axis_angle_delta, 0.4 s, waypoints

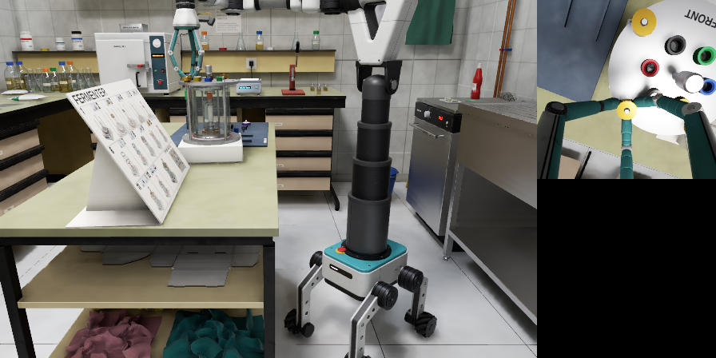R 558 -340 1080, 0 0 -100, 73 68 0, 21, tips 0 -17 199, 16 8 199, -14 9 199. Base. Camera 1223 870 1157, -61 -74 -30, -77 64 0

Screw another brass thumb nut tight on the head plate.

position: 0.0 0.0 0.0; rotation: -0.17 0.01 -0.98 2.5; gripper: 0.7; thumb: 0.0 1.7 -0.6; index: -2.2 -1.1 -0.9; middle: 1.9 -1.4 -0.9
